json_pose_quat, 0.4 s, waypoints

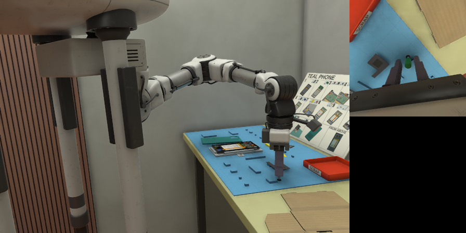R 474 -346 32, 0 0 -100, -92 -39 0, 29. Base. Camera -228 -652 346, 69 69 -20, 70 -72 -6
{"arm": {"position": [0.474, -0.346, 0.032], "rotation": [0.001, -0.835, 0.550, -0.002], "gripper": 0.029}, "base": [0.000, 0.000, 0.000]}

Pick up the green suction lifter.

{"arm": {"position": [0.474, -0.346, 0.033], "gripper": 0.000}}
